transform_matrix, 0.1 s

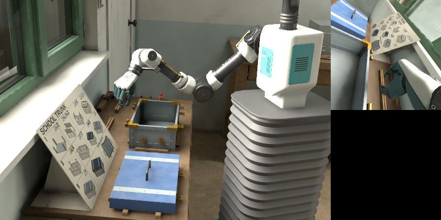R 597 -251 150, 12 0 -99, 75 66 9, 14, tips 15 27 124, 15 67 126, 6 44 74, -10 40 66, -22 39 60. Base. Camera 876 1268 765, -27 -88 -38, -96 28 4
matrix: -0.655 0.746 0.117 0.597 0.752 0.660 0.001 -0.251 -0.077 0.089 -0.993 0.150; gripper: 0.014; thumb: 0.015 0.027 0.124; index: 0.015 0.067 0.126; middle: 0.006 0.044 0.074; ring: -0.010 0.040 0.066; little: -0.022 0.039 0.060
base: 0.000 0.000 0.000

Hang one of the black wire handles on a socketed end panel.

matrix: -0.527 0.837 0.151 0.597 0.845 0.535 -0.018 -0.312 -0.096 0.118 -0.988 0.143; gripper: 0.013; index: 0.015 0.068 0.125; little: -0.021 0.039 0.059
